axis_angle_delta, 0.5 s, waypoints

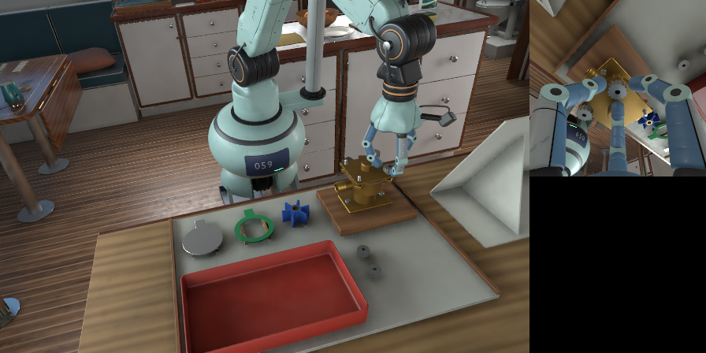R 477 171 144, 0 0 -100, 32 -95 -1, 32, tips 0 -24 146, 21 12 146, -21 12 147. Base. Camera 1073 -208 593, -81 15 -56, 24 97 -8

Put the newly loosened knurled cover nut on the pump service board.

position: 0.0 0.0 -0.6; rotation: 0.00 0.00 -1.00 54.9; gripper: 3.2; thumb: 0.0 0.0 0.0; index: 0.0 0.0 0.0; middle: 0.0 0.0 -0.1
base: 0.0 0.0 0.0
